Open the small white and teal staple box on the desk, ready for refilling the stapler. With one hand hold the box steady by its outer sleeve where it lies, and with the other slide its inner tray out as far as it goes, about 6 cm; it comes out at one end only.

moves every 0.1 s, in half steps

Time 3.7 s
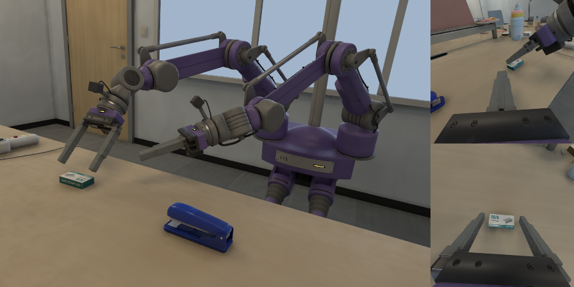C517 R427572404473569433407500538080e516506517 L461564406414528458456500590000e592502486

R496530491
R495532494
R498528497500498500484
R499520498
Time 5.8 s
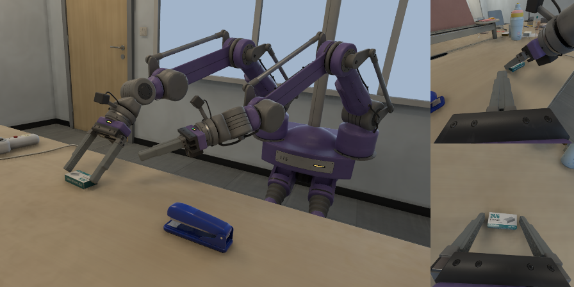C517 R428576404463570439414498550080e519504516 L461564406414528458456500590000e592502486

R498476507508476507500
R497482510507470510500
R496484511506466511500
R497486510507464512500
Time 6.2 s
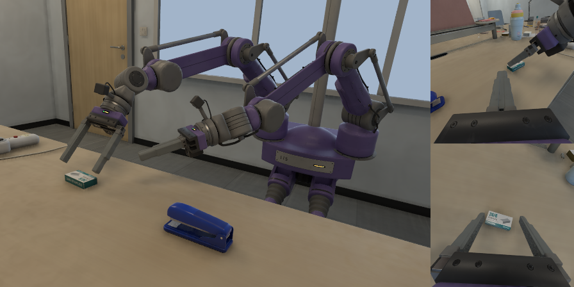C517 R427572406472571436405490531080e517504518 L461564406414528458456500590000e592502486

R497488510505464514500
R496490511502464513500
R496490508500464513500
R496490508496464515500
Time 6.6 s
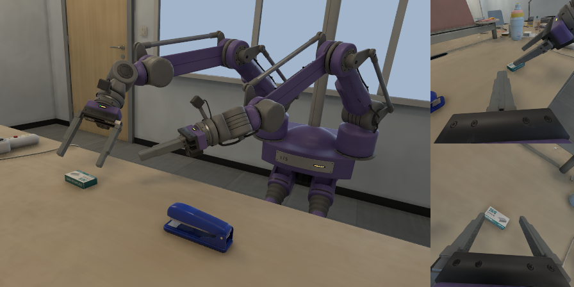C517 R427569408482570431402480505080e514506519 L461564406414528458456500590000e592502486

R498492507495466516500
R496492508495466516500
R496492508493466518500
R496494508492468519500
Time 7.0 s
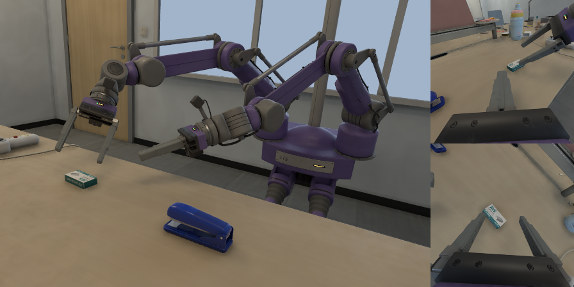C517 R426567410492565425408467481080e511508521 L461564406414528458456500590000e592502486

R495494506490470520500
R496494505488470521500
R495494506486470521500
R495494506486472521500
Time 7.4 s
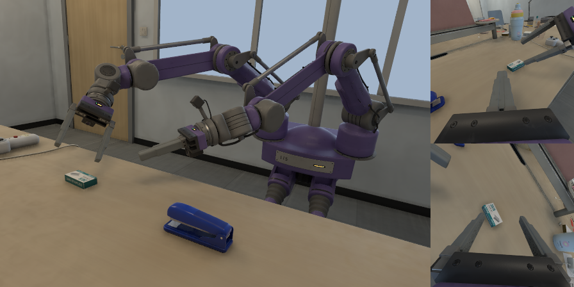C517 R425566411501558418420451465080e507511523 L461564406414528458456500590000e592502486

R495494504485474524500
R495494504484474525500
R494494505482476523500 L497500500
R494496505481478524500 L493502500
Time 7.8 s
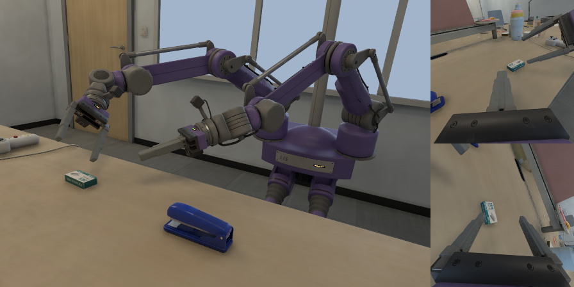C517 R424565412507548413438434458080e504515524 L461564406414528458456500590000e591502486

R495496504482478526500 L486502501
R495496504482480526500 L478500501
R492496503480482527500 L468500501500498500500
R492496503479482528500 L463500500
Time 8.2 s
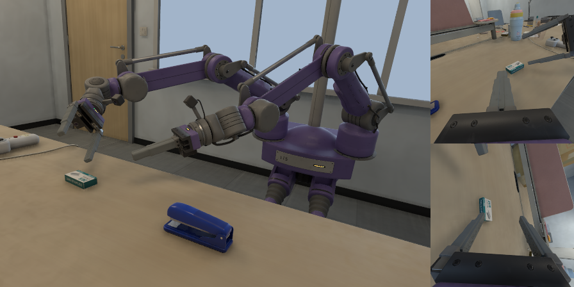C517 R422564413512537408459417461080e501519525 L456564406414528457456500590000e589506486

R494496502478484527500 L461500501
R494496502478486527500 L463502500
R492496503479488528500 L463506500
R492498503479488528500 L464510502
